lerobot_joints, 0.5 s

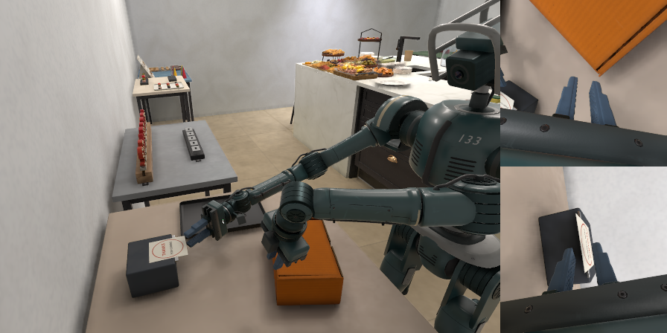R joints 54 23 -46 42 -35 16 -8, 777 -218 88, 90 42 -10, 10 4 99, 25. L joints 97 6 -104 42 -60 73 39, 624 16 147, 4 -34 -94, -11 93 -35, 18. Torso joints 502. Base. Camera 878 512 657, -33 -84 -44, -92 38 -3
{"right_j1.pos": 54.4, "right_j2.pos": 22.7, "right_j3.pos": -46.4, "right_j4.pos": 41.6, "right_j5.pos": -35.1, "right_j6.pos": 15.9, "right_j7.pos": -7.8, "right_grip.pos": 23, "left_j1.pos": 96.9, "left_j2.pos": 6.2, "left_j3.pos": -103.5, "left_j4.pos": 42.2, "left_j5.pos": -60.2, "left_j6.pos": 73.3, "left_j7.pos": 38.6, "left_grip.pos": 17, "t1.pos": 502.4, "forward.pos": 0.0, "left.pos": 0.0, "turn_left.pos": 0.0}

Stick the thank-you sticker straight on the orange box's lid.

{"right_j1.pos": 59.9, "right_j2.pos": 14.5, "right_j3.pos": -41.4, "right_j4.pos": 25.1, "right_j5.pos": -34.7, "right_j6.pos": 22.5, "right_j7.pos": -15.5, "right_grip.pos": 23, "left_j1.pos": 96.9, "left_j2.pos": 6.2, "left_j3.pos": -103.5, "left_j4.pos": 42.2, "left_j5.pos": -60.2, "left_j6.pos": 73.3, "left_j7.pos": 38.6, "left_grip.pos": 17, "t1.pos": 502.4, "forward.pos": 0.0, "left.pos": 0.2, "turn_left.pos": 0.0}
